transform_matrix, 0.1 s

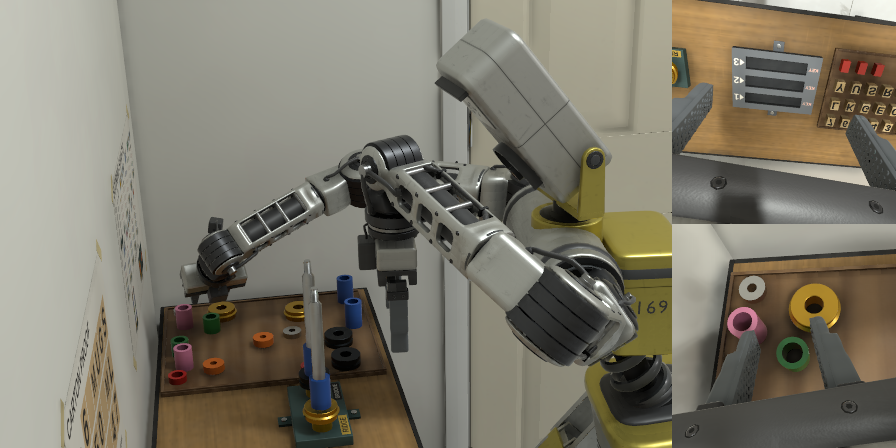R 626 -359 85, 23 -68 -69, -95 -32 0, 42. L 305 245 322, 0 0 -100, 0 100 0, 110. Base. Camera 363 1465 945, 1 -93 -37, -100 1 -5
right matrix: 0.225 -0.947 0.230 0.626 -0.655 -0.321 -0.684 -0.359 0.722 0.003 -0.692 0.085; gripper: 0.042
left matrix: -1.000 0.000 0.000 0.305 0.000 1.000 0.000 0.245 0.000 0.000 -1.000 0.322; gripper: 0.110
base: 0.000 0.000 0.000

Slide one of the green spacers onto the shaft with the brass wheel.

right matrix: 0.225 -0.947 0.230 0.626 -0.655 -0.322 -0.684 -0.359 0.722 0.003 -0.692 0.068
